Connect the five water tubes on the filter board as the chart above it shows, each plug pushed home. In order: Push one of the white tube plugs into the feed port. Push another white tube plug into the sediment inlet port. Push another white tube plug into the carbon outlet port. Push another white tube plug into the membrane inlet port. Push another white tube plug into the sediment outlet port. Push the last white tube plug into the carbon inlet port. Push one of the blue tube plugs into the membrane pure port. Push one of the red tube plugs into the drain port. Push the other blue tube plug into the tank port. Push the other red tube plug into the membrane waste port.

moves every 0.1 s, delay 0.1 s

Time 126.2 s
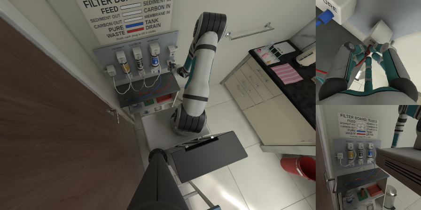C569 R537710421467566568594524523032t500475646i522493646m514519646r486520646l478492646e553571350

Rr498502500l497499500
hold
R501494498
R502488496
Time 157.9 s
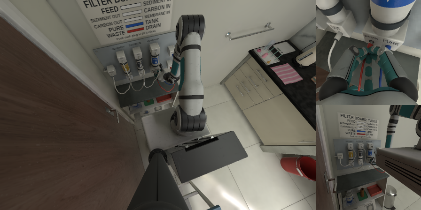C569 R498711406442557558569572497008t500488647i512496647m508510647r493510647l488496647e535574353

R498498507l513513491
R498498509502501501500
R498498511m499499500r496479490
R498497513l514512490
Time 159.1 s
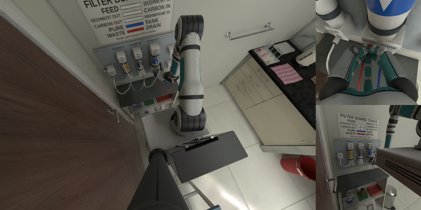C569 R498710408443556560569573497008t500488647i512496647m507510647r492510647l487496648e535574354

R501500497500500500500
Rr500477487l519513487
R501499498
hold
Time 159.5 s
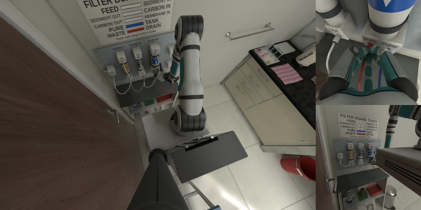C569 R498711406443557559569572497007t500488647i512496647m507510647r494509647l489495647e535574353

hold
Rr498477487l518514487
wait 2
Rt500497500i502499499m501502499r495480488l514513488
Rt500494500i505498499m503505499r493483488l510512488
Rt500492500i507498499m504507499r490486489l506511489
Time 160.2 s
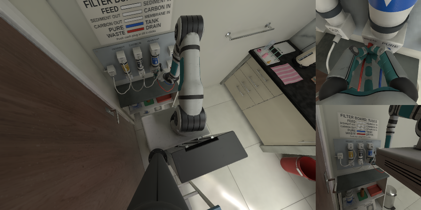C569 R498711406443556560569572497008t500487647i513496647m508510647r494510646l489495646e535574353

Rm505507500r489487490l505511490
Rm505507501r488488491l504511492
Rm506507503r488489494l503510494
R503499497499498500500m507508503r488489495l503510495
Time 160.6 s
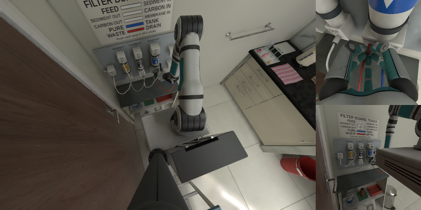C569 R498710407443556560569572497017t500480647i519494646m508513644r491511642l486496643e535574353

R503500497499496500500m508508504r489490496l503509496
R503500498499495500500m509508504r489490497l503509497
R502501498498495500500m510508505r489491498l503508498
R502501499498496500500m511509505r489491499l503508498
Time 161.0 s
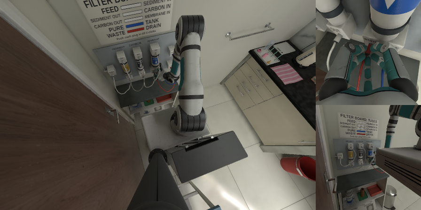C569 R497710407441557557569572499019t500480647i519494646m508514644r489512643l484496644e536574353

R502500499499497500500m512509505r490492499l503507498
Rm513509505r490493499l502507498
Rm514509506r490494500l502507498
Rl502506499
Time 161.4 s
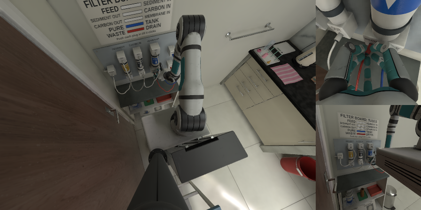C569 R497710407440558555569572500020t500480647i519494646m508515645r488512644l483496645e536574353

Rt500504500i497501500m505501503r499500502l502501501
Rt500506500i496501500m500497501r504499502l499499501
Ri496501500m499496500r504500501l499498500
Rt500506500i495501500m498496501r504498501
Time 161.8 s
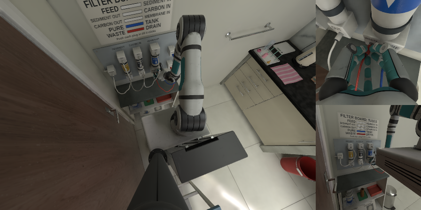C569 R498710406440558555569572500016t500484647i517495647m509513646r489513647l482494647e536574353

R500500500i495501500m499497501r501501500
Rt500502499i499501499m500499500r502499499l501501500
Rt500506496i492503495m496493495r507492495l509504496
Rm495493495r507491495
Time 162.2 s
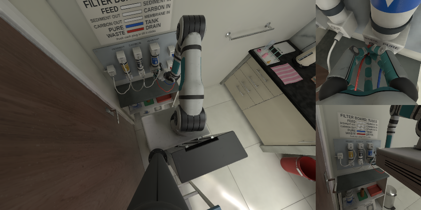C569 R497711406439558554569572500010t500489646i513496646m507510647r491513647l482493646e536574353

Rt500505498i493502497l508504497
hold
hold
hold
hold
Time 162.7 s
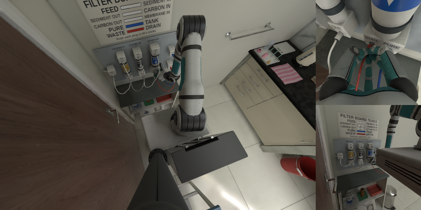C569 R497711406439558554569572500005t500491646i511497645m505508645r493512646l486494646e537574353

hold
hold
R500499499
R501499498
R501499497
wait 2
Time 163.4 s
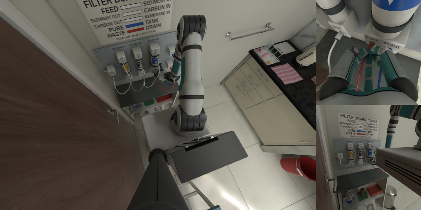C569 R498711405439558554569572501005t500491646i511497645m505508645r494512646l486494646e537574353

Rt500498501i501500501m501501501r498500500l499501501
R501499498i500500501m502502501l502502501
Rl503503501
Rt500503499i496501498m498497499r502495498l503503498
Rt500507496i490503494m494492495r505490495l508504494
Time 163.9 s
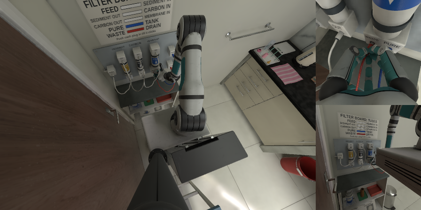C569 R498711405439558554569572501009t500489647i512496647m507510646r492513646l487494648e537574353

Rt500499500i498500500m500500501r501496500l503503499
Rm501501501r501496501
Rt500498501l503504500
Rr501495499l504505498
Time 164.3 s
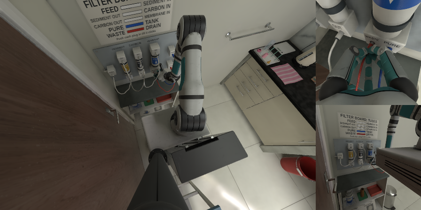C569 R498711405439558554569572501008t500488647i512496648m507509647r493511648l487493648e537574353

Rl505506498
Rr501495498l505506497
Rl505507497
Rr501495497l506507496
R501499497r502494497
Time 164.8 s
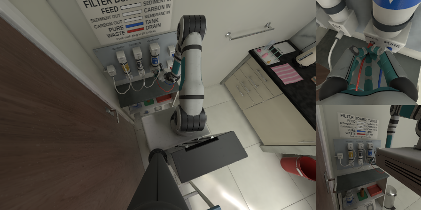C569 R498711405439558554569572501008t500488647i512496648m507509647r493511648l487494648e537574353

R503499492l506507496
R503499491r501494496l506508495
Rr501493496l506508495
Rl506508495
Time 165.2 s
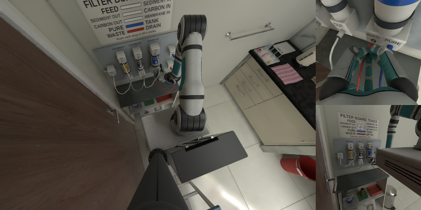C569 R498711403439558554569572501008t500488647i512496648m507509647r494511647l488495647e537574353

Rr501492496
hold
Rr501491496l507508495
hold
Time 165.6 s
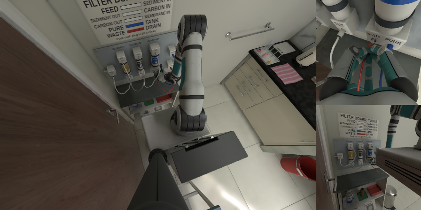C569 R499711403439558554569572501008t500488647i512496648m507509647r494511647l488495647e537574353

Rl507509495
Rr500490496
Rl507509494
hold
